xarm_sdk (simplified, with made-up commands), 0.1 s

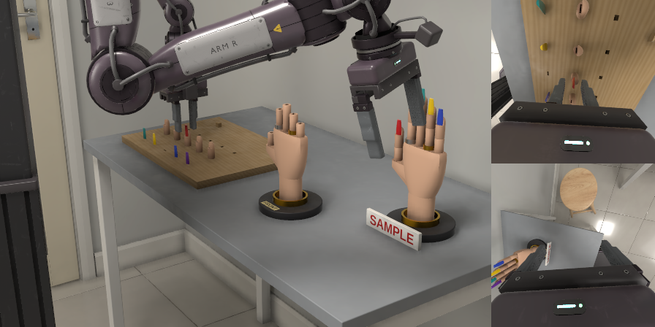R 449 -366 1025, 23 -8 -97, -85 -51 -16, 110. L 320 457 821, 0 0 -100, 97 24 0, 31. Base. Camera -64 -1261 1346, 28 90 -34, 95 -31 -2
right.set_servo_cartesian([449.2, -365.6, 1024.8, -170.7, -10.7, -60.7])
right.set_gripper_position(850)
left.set_servo_cartesian([319.6, 456.6, 821.4, 179.9, -0.2, 104.1])
left.set_gripper_position(239)
base.move(0.0, 0.0, 0.0)

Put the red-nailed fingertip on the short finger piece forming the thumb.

right.set_servo_cartesian([449.1, -365.5, 1024.9, -170.7, -10.8, -60.7])
left.set_servo_cartesian([322.0, 457.0, 801.0, 179.9, -0.2, 104.1])
